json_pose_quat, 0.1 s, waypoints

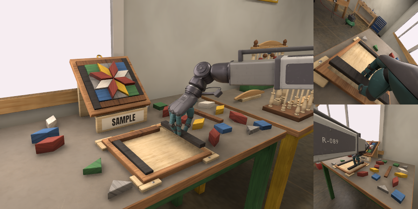R 500 434 900, 0 0 -100, -22 98 0, 22, tips 15 26 122, 24 63 123, 6 63 123, -8 29 64, -17 30 56. Base. Camera -173 848 1281, 85 -39 -34, -40 -91 5
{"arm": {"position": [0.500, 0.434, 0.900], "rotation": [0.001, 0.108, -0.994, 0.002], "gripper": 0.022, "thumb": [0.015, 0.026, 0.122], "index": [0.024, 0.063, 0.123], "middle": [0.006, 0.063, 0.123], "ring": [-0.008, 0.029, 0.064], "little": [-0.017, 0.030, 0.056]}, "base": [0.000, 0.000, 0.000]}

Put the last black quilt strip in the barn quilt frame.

{"arm": {"position": [0.520, 0.438, 0.898], "rotation": [0.001, 0.104, -0.995, -0.003], "gripper": 0.008, "thumb": [0.016, 0.041, 0.117], "index": [0.022, 0.056, 0.122], "middle": [0.005, 0.056, 0.121], "ring": [-0.009, 0.029, 0.063], "little": [-0.016, 0.031, 0.057]}, "base": [0.000, -0.001, 0.000]}
